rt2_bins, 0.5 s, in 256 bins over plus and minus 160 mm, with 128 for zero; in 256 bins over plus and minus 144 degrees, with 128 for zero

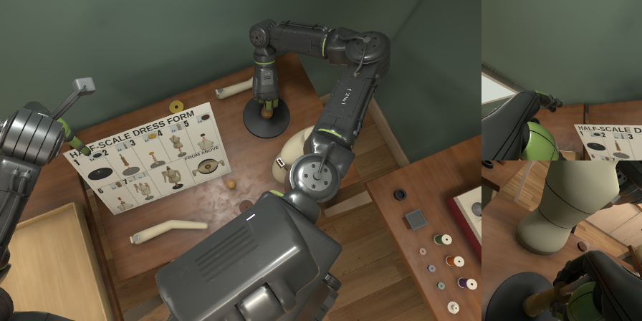R 286 -449 141, 0 0 -100, -68 73 0, 17, tips 15 30 124, 24 62 125, 6 61 125, -10 43 56, -22 42 51. L 492 8 491, 0 0 -100, -100 0 0, 96, tips 15 12 123, 23 -106 124, 6 -106 125, -10 -40 66, -21 -39 59. Base. Camera 69 -40 1109, 17 -19 -97, -79 -61 -1

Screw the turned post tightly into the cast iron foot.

0 127 127 127 128 128 79 249 129 129 128 128 128 128 128 128 128 128 128 128 128 128 128 128 128 128 128 128 128 0 128 128 128 128 128 128 128 128 128 128 128 128 128 128 128 128 128 128
